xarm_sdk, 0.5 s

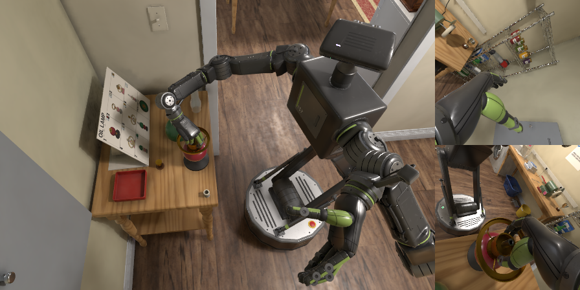R 500 -179 172, -1 -1 -100, -54 84 0, 52, tips 15 14 124, 24 81 125, 7 81 125, -10 40 60, -21 40 54. L 439 443 679, 99 -13 3, -13 -92 38, 96, tips 15 12 123, 21 -106 124, 4 -106 125, -13 -107 122, -28 -104 102. Base. Camera 612 519 1195, -17 -52 -84, -95 33 -2
right.set_servo_cartesian([500.2, -178.6, 171.6, -179.8, -0.6, -147.5])
right.set_gripper_position(460)
right.move_thumb(14.9, 13.9, 124.4)
right.move_index(24.1, 81.1, 125.4)
right.move_middle(6.5, 80.7, 125.4)
right.move_ring(-9.8, 39.8, 60.1)
right.move_little(-21.2, 39.8, 54.1)
left.set_servo_cartesian([439.1, 442.7, 678.7, 85.6, -67.5, 86.6])
left.set_gripper_position(850)
left.move_thumb(15.0, 12.0, 123.1)
left.move_index(21.1, -105.7, 124.2)
left.move_middle(3.9, -106.2, 125.3)
left.move_ring(-12.6, -106.9, 121.5)
left.move_little(-28.2, -104.4, 102.2)
base.move(0.0, 0.0, 0.0)

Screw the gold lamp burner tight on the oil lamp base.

right.set_servo_cartesian([500.5, -181.1, 170.5, -179.6, 0.0, -190.7])
right.set_gripper_position(330)
right.move_thumb(16.1, 35.0, 121.3)
right.move_index(22.8, 68.8, 124.3)
right.move_middle(6.4, 68.4, 123.0)
right.move_ring(-9.7, 41.7, 56.0)
right.move_little(-21.3, 40.8, 51.6)
left.set_servo_cartesian([438.9, 441.9, 679.0, 85.8, -67.6, 86.5])
base.move(-0.2, -0.2, 0.0)
